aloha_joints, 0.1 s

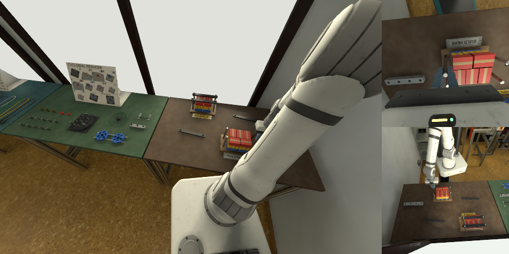R joints 43 14 132 0 34 -28, 331 -258 156, 0 0 -100, 26 96 0, 11. Torso joints 568. Base. Camera -2 143 741, 61 -5 -79, -9 -100 0
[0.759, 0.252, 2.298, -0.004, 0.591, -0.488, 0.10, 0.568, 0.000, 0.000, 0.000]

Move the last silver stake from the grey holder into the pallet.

[0.758, 0.262, 2.312, -0.004, 0.568, -0.486, 0.06, 0.568, 0.000, 0.000, 0.000]
